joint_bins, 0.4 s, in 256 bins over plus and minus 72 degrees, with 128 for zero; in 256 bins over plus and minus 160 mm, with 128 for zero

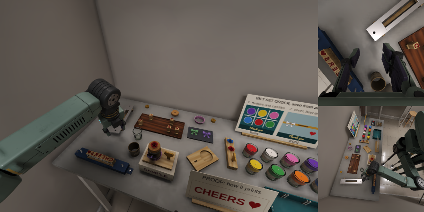R joints -109 98 76 122 92 88 -75, 547 345 93, 22 23 -95, 86 -50 7, 53. Torso joints 618. Base. Camera 237 28 540, 74 26 -62, 33 -94 0

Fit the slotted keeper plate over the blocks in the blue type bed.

138 129 132 116 130 126 158 121 128 128 128 128
